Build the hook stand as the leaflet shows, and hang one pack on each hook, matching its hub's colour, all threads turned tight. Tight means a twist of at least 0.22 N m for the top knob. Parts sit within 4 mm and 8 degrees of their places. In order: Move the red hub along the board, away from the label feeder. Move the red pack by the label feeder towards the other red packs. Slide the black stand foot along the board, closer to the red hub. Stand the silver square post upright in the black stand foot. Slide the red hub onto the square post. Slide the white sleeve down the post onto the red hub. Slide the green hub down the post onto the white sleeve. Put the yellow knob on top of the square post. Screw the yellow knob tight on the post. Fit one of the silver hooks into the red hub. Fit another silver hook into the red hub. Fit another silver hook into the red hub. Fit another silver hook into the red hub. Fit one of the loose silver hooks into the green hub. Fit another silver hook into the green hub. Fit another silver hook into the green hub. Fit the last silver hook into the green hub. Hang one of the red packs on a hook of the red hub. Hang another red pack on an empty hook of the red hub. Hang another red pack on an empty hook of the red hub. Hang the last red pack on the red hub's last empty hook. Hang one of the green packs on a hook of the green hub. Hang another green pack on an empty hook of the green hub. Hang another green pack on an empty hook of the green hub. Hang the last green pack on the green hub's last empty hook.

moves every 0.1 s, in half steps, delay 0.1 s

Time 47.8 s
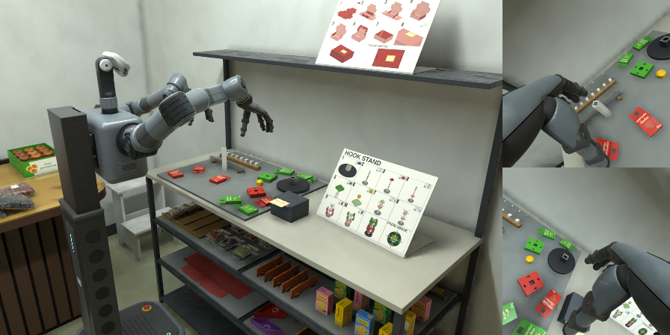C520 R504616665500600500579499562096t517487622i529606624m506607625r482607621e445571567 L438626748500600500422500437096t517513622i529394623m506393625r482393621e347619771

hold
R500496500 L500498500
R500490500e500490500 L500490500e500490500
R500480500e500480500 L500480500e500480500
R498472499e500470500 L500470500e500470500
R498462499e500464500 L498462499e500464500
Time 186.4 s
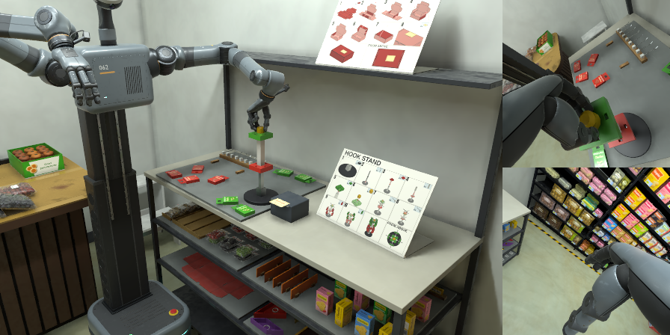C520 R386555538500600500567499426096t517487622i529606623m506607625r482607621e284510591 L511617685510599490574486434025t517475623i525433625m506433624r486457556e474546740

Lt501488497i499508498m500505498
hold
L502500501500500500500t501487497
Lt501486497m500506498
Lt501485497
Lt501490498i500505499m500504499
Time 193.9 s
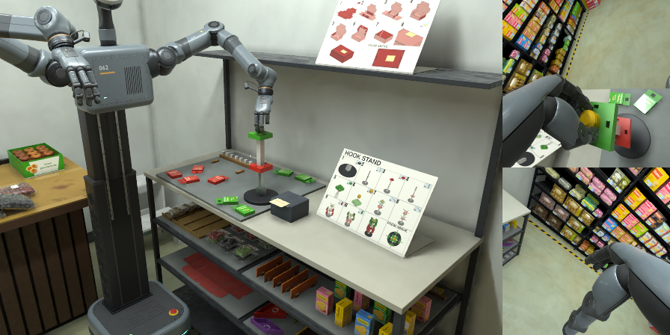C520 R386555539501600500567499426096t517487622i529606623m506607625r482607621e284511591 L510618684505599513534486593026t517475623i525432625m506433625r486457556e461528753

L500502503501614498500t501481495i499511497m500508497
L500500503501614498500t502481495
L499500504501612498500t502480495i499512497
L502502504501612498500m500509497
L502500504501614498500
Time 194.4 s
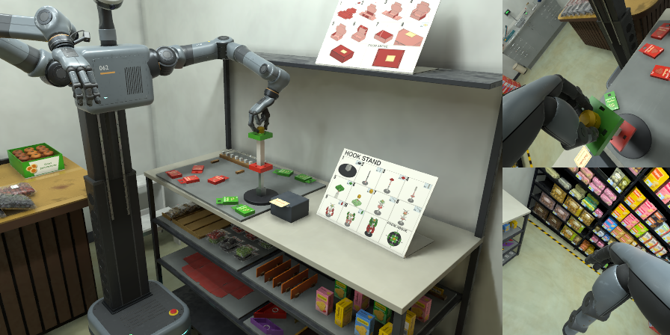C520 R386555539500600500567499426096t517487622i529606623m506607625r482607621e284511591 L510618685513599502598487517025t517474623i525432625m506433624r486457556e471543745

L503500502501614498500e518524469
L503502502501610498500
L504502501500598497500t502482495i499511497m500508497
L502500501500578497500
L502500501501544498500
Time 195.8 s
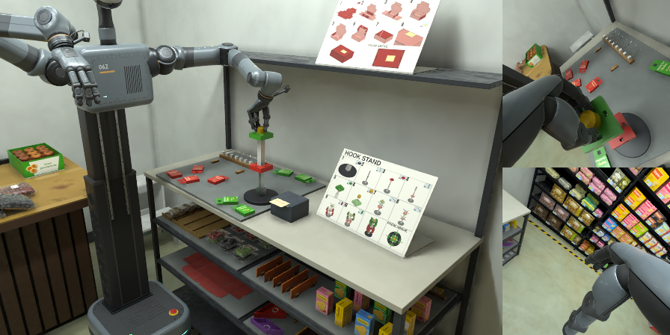C520 R386555539500600500567499426096t517487622i529606623m506607625r482607621e284510591 L511618685509599490568486428030t517478624i526431625m506432624r486457556e474547739

Lt500502500i500498500m500498500
Lt500503500i500497500m500496500
Lt500504500i500496500m500495500r500502504
Lt500502500r500501505
Lr500501505
Lm500499500r500501506
Lr500501505
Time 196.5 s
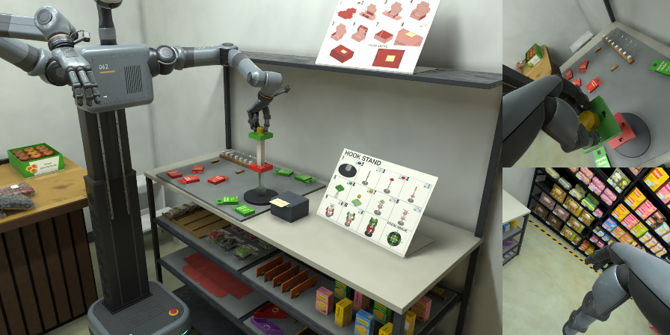C520 R386555539500600500567499426096t517487622i529606623m506607625r482607621e284510591 L511618685509599490568486428038t517481624i526426625m506427624r487459561e474547739

L500498500r500501505
L500498500500486500500
L499498502500464500500
L499500502500436500500
L497500500500408500500
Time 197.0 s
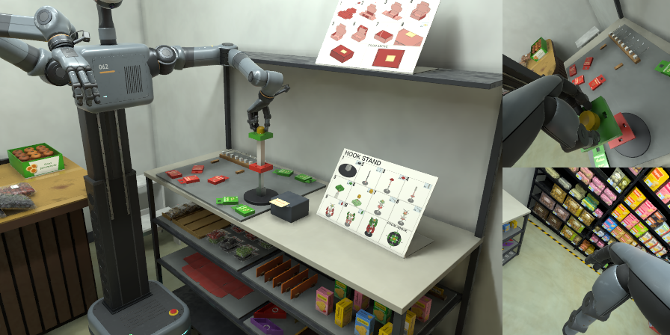C520 R386555538500600500567499426096t517487622i529606623m506607625r482607621e284510591 L511618685511599492580486441038t517481624i526426625m506426624r487460567e474547740

L497500500500394500500
L497500500499390502500
L498498499499390502500
L498498499499390502500
L498498499500390500500
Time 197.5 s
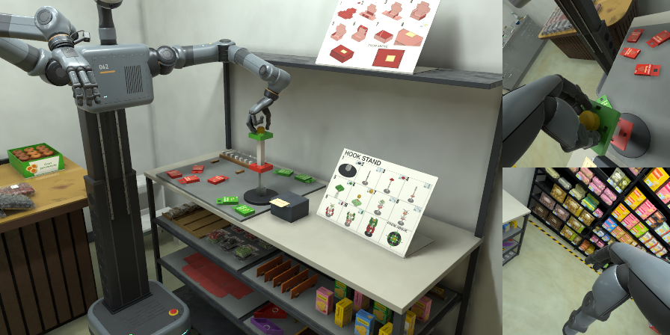C520 R386555539500600500567499426096t517487622i529606623m506607625r482607621e284510591 L511618685513599505593486534038t517481624i526426625m506426624r487460567e469540748

L500498497500392500500
L500500497500392500500
L500500497499390502500
L501500498498394499500
L502500501498402499500
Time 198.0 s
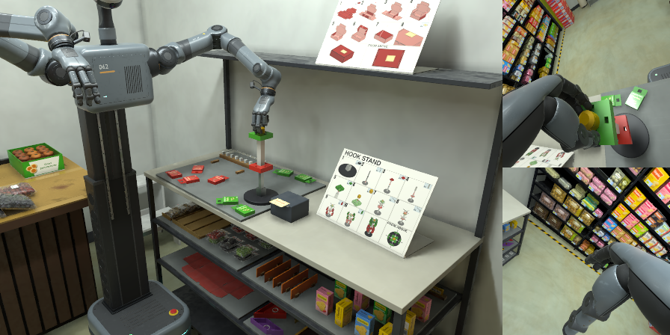C520 R386555539500600500567499426096t517487622i529606623m506607625r482607621e284510591 L510617684502599514519485597038t517481624i526426625m506426624r487460567e459524754

L502500501498412499500
L500500500500428500500
L500500497500442500500
L501500498498446499500e488472489
L500500500498448499500
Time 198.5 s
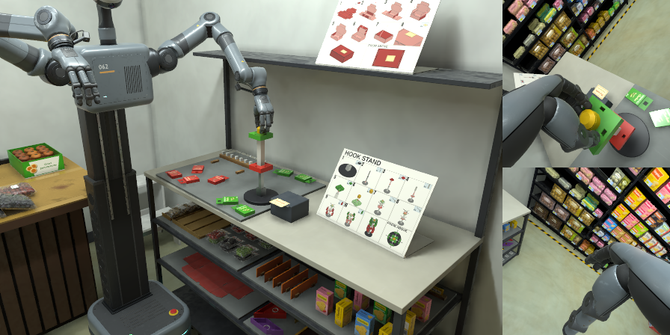C520 R385555539500600500567499426096t517487622i529606623m506607625r482607621e284510591 L511617684493599513451485586038t517481624i526426625m506426624r487460567e454513752

L498500499499448502500e495478484
L498502499499448502500
L501500498500448500500
L503500500500444500500
L503500502500424500500
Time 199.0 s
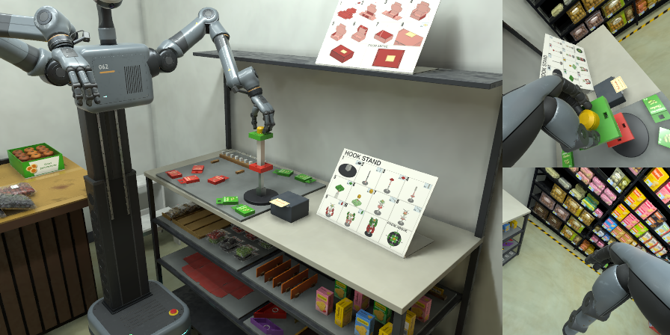C520 R385555539500600500567499426096t517487622i529606623m506607625r482607621e284510591 L510618684488599508417486553038t517481624i526426625m506426624r487460567e453512752

L502500501500406500500
L502500501500406500500
L502500501500418500500
L502500501500450500500
L500500500500482500500
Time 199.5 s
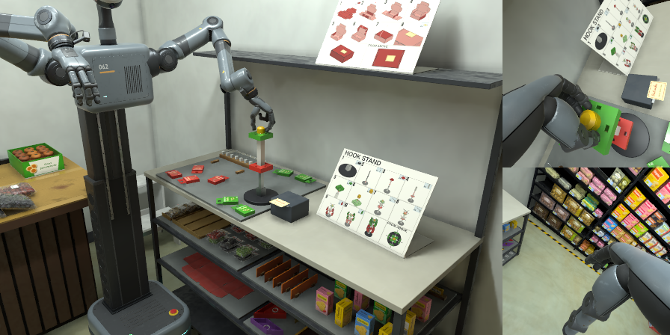C520 R386555539501600500567499426096t517487622i529606623m506607625r482607621e284510591 L511618684486599498402486486038t517481624i526426625m506426624r487460567e458521754

hold
hold
hold
hold
L500500500502490501500t500495500i499505500m500505500
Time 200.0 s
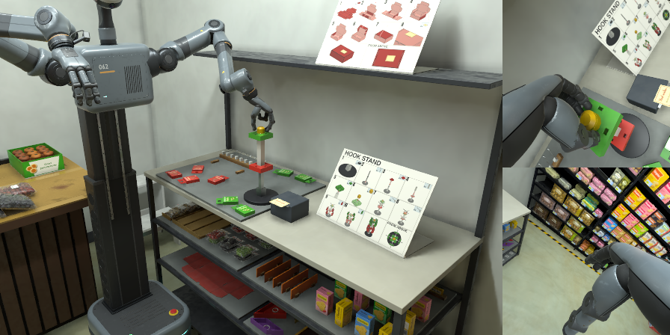C520 R385555539501600500567499426096t517487622i529606623m506607625r482607621e284510591 L511618684487599497403486478038t517481624i526426625m506426624r487460567e459523754

L500500500502482501500
L501500498500488500500t500495500i499506500m500505500
Lt500496500i499506500m500505500
Lt501495499i500503499m500502499
L499502502500504500500t502483495i499508497m500507497r500500498
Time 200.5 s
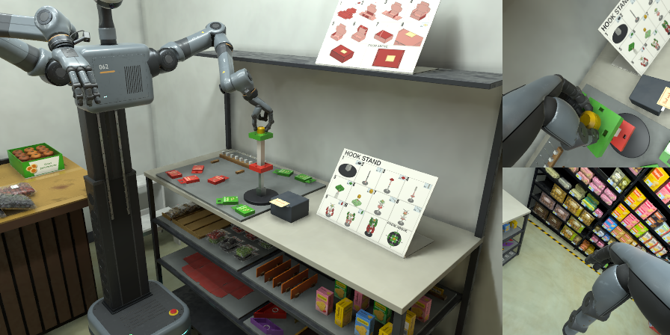C520 R386555539500600500567499426096t517487622i529606623m506607625r482607621e284510591 L511618684487599496406486470029t516477624i525432625m506432625r487460567e460526754

L500502500500522500500t503471490i499513496m500511495r500500497
L498500499500546500500t503470490i499515496m500513495
L498500499500576500500t503470489i499516495m500514494r500500497
L497500498497596500500m500515495r500500497
L497500500497594500500t503471490m500514495
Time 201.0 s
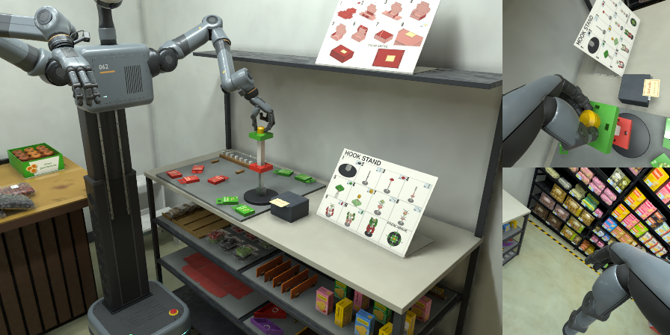C520 R386555539500600500567499426096t517487622i529606623m506607625r482607621e284510591 L511618684486599503403486521025t517474623i525433624m506432624r487460563e455515753

L497500500498584499500t502473491i499515496r500500497
L499500502500574500500t502474491i499514496m500513495e494472478
L500500500500562500500t502475492m500512496r500500497
L501500498500552500500t502476492i499513496m500511496r500499497
L500500500501546498500
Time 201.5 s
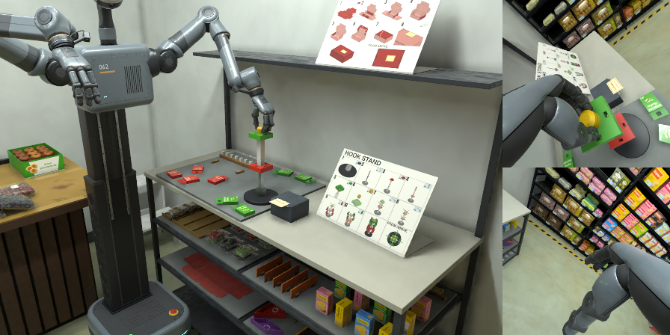C520 R386555538500600500567499426096t517487622i529606623m506607625r482607621e284510591 L511618684491599511436486575025t517474623i525433624m506432624r487460558e454509748

L499500502501546498500t501477493i499512497e506532529
L499500502500550500500t501478493r500499499
L497500500500562500500
L497500500502572501500
L496500499502582501500
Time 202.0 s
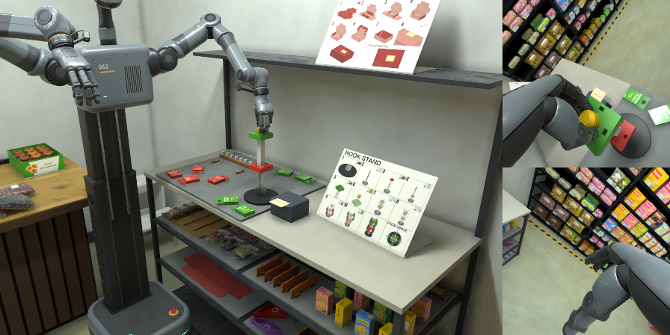C520 R386555539501600499567499426096t517487622i529606623m506607625r482607621e284510591 L511618684498599514482486597025t517474623i525432625m506432624r487458557e457519754

L496500499500594500500
L497500500500606500500
L499500502501612498500
L499500504501612498500e541566471
L501500506501610498500
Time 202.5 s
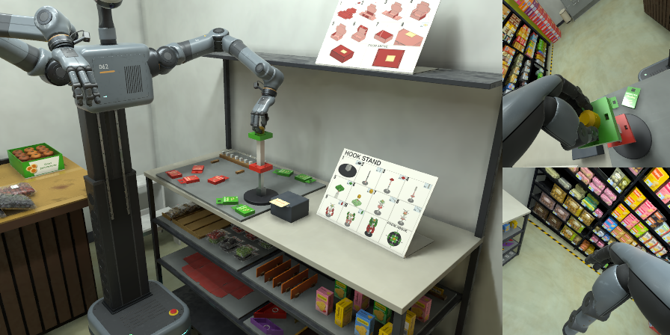C520 R386555539501600500567499426096t517487622i529606623m506607625r482607621e284510591 L510618684510599509570487570025t517474623i525432625m506432624r487458557e466535750

L500500503501610498500
L500500503501610498500
L502500504502612497500t501479494m500510497r500499500
L503500502502612497500e515526469
L503500502502606497500
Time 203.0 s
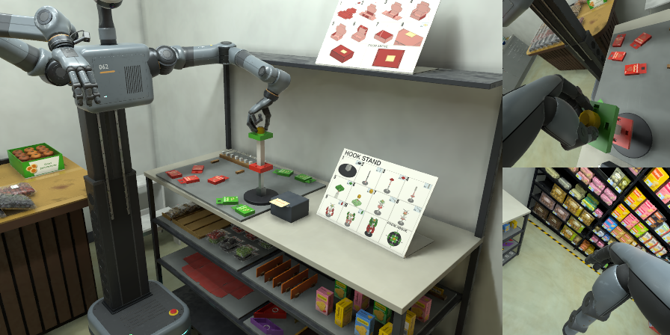C520 R386555538500600500567499426096t517487622i529606623m506607625r482607621e284510591 L511618684513599496596486476025t517474623i525432625m506432624r486457557e473547741

L503500502502592497500
L502500501501570498500t501479494i499511497m500510496
L502500501501536498500
Lt501480494
hold
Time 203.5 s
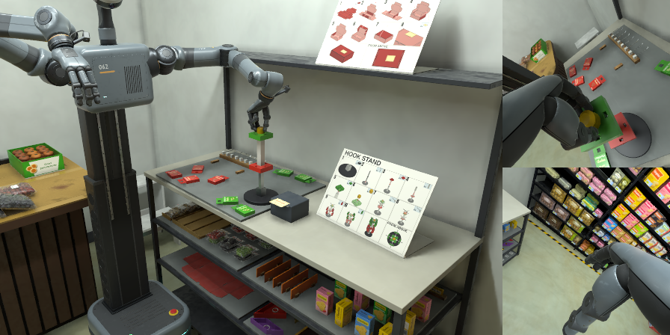C520 R386555539500600500567499426096t517487622i529606623m506607625r482607621e284510591 L511618684510599491572487432025t517474623i525432625m506432624r486457557e474549739

L500500500498500499500
hold
Lt501478494i499512497
Lt500487497i500507498m500506498
Lt500498500i500501500m500501500
Lt500501500i500499500m500499500
Lt500501500i500498500m500498500
Lt500501500i500498500m500498500
Lt500502500i500497500m500498500
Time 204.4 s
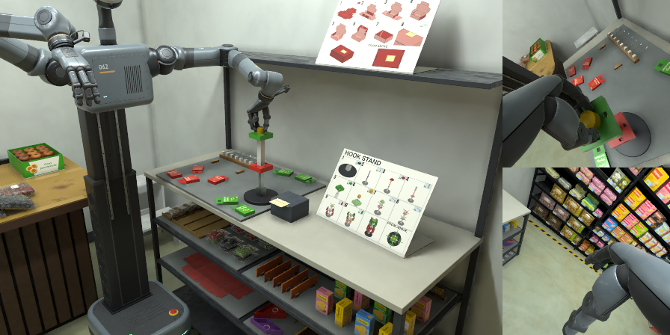C520 R386555539500600500567499426096t517487622i529606623m506607625r482607621e284510591 L511618684510599490572486432031t517477624i526430625m506430624r486457557e474548740

Lt500505500i500496500m500495500r500501503
Lt500504500m500496500r500501505
Lr500501505
Lr500501505
Lr500501505
Lr500501504
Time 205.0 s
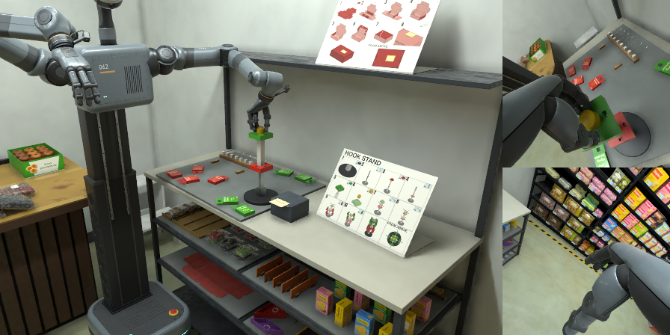C520 R386555539500600500567499426096t517487622i529606623m506607625r482607621e284510591 L511618684510599490572486432038t517481624i526426625m506426625r487459563e474548740

L500498500500492500500r500501503
L500498500500470500500
L499500502500444500500
L499500502500416500500
L498500499502398501500
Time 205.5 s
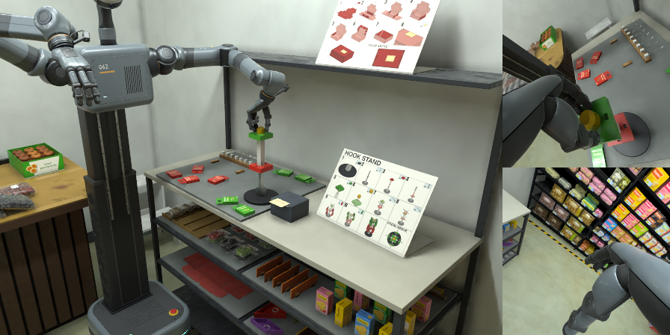C520 R386555538500600500567499426096t517487622i529606623m506607625r482607621e284510591 L511618685513599494589486456039t516481624i526426625m506426625r487460567e473548741

L498500499500392503500e485470524
L498498499499390502500
L498498499500390500500
L498498499500392500500
L498498499497392500500
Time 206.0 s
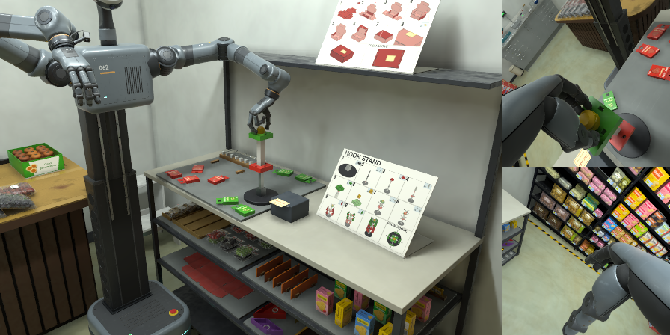C520 R386555539500600500567499426096t517487622i529606623m506607625r482607621e284510591 L511618685512599509584485552039t517481624i526426625m506426625r487460567e467538749

L500498497497390500500
L501500498500390500500
L501500498500396500500
L498500499498408499500
L500500500498418499500
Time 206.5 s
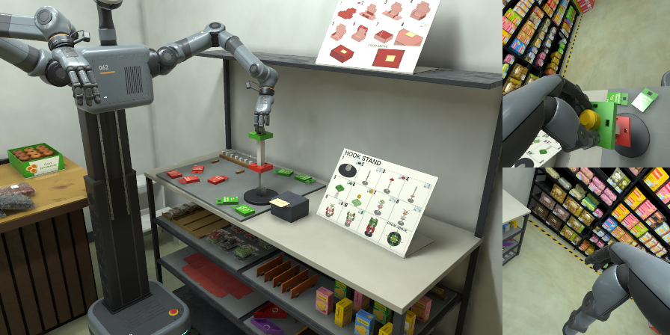C520 R386555539500600500567499426096t517487622i529606623m506607625r482607621e284510591 L511618684500599515502485599039t517481624i526426625m506426625r487460567e458522754

L500502500500428500500
L500500500500440500500
L500500500500448500500e490462483
L500500500498450499500
L498502499497448500500
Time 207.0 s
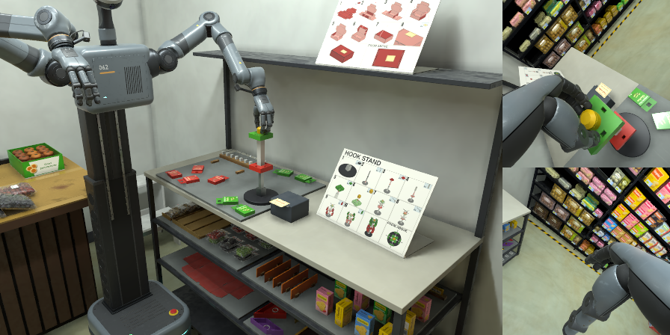C520 R386555539500600499567499426096t517487622i529606623m506607625r482607621e284510591 L511618684493599513446485583039t517481624i526426625m506426625r487460567e454512751

L497502498499446502500
L501500498499442502500
L503498500500440500500
L504500501500430500500
L503500502500412500500
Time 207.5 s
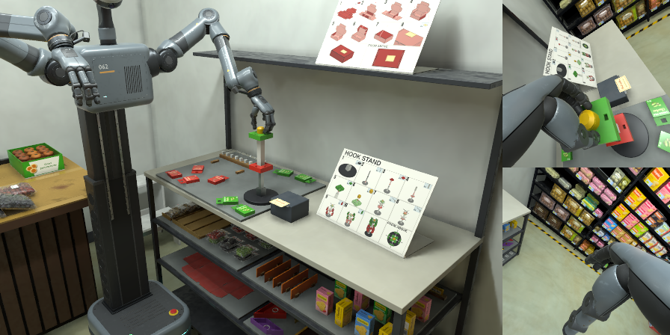C520 R386555539500600500567499426096t517487622i529606623m506607625r482607621e284510591 L510618684487599507411486544039t517481624i526426625m506426625r487460567e454513752

L502500501500402500500
L503500500500410500500
L500500500500434500500
L499500502502466501500
hold
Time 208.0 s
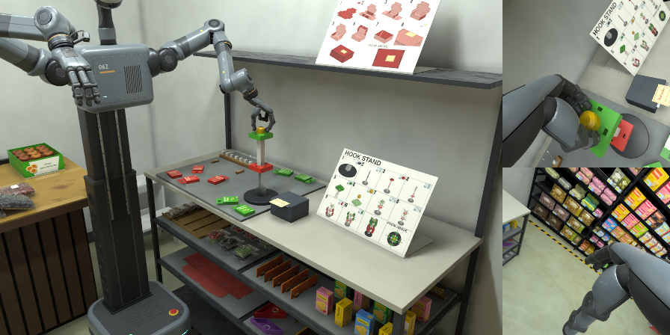C520 R386555538500600500567499426096t517487622i529606623m506607625r482607621e284510591 L511618684487599496405486473039t517481624i526426625m506426625r487460567e460525754

hold
hold
L500500500500496500500t500494500i500505500m500505500
L500500500500490500500m500510500
Li499505500m500505500
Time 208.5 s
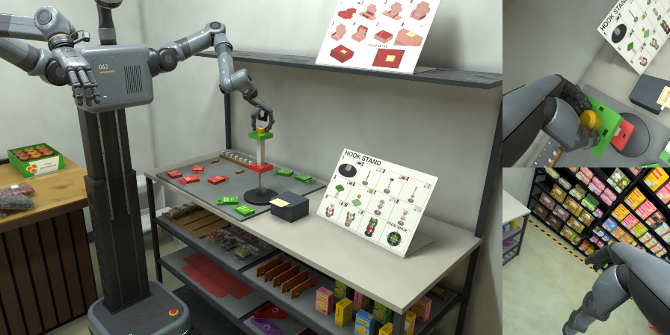C520 R385555539501600500567499426096t517487622i529606623m506607625r482607621e284510591 L511618684487599496406486469034t517478624i526428625m506428625r487460567e460526754

Lt500495500i499506500m500505500
L500502500t501494499i500503499m500502499
L500502500500504500500t502481495i499508498m500508497r500500498
L500502500500522500500t502477493i499510497m500509496r500500497
L500500500500548500500t502480494m500508497
